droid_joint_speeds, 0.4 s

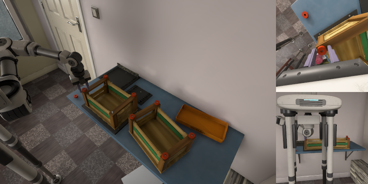R joints -73 109 85 133 73 80 -131, 586 24 161, 0 0 -100, 95 -31 0, 38. Torso joints 619. Base. Camera 243 -721 873, 54 46 -70, 65 -76 1

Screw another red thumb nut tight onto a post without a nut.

[0.00, -0.08, -0.04, 0.00, 0.04, 0.07, -0.56, 1.00, -0.002, 0.000, 0.000, 0.000]
